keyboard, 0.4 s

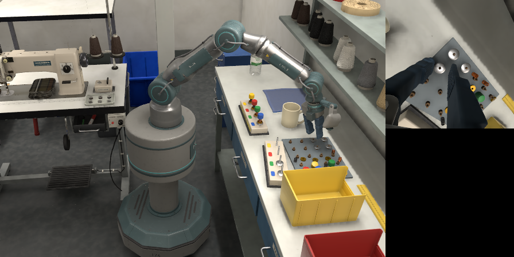R 534 972 1388, 25 97 -2, 56 -16 -81, 34. Camera 1025, 0 56 83, 100 0 0

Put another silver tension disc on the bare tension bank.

> d1 f4 w1
